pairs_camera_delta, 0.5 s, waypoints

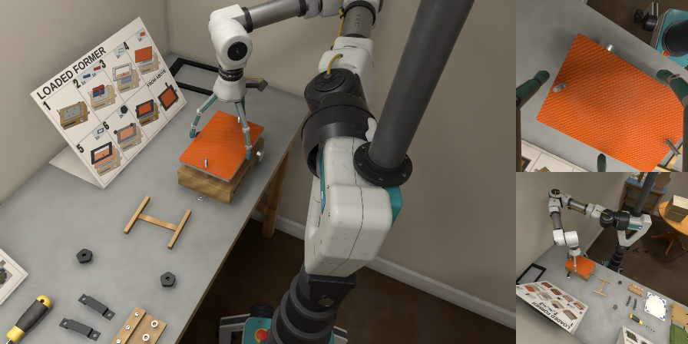R -83 -104 1174, -8 65 76, -40 67 -62, 175, tips 0 -96 199, 86 49 198, -85 49 199. Base. Camera 930, 9 -65 -75

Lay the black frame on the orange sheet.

position x=-2 y=-23 z=-6 thumb thumb_x=+0 thumb_y=-4 thumb_z=-2 index index_x=+2 index_y=+0 index_z=+0 middle middle_x=-2 middle_y=+2 middle_z=-1
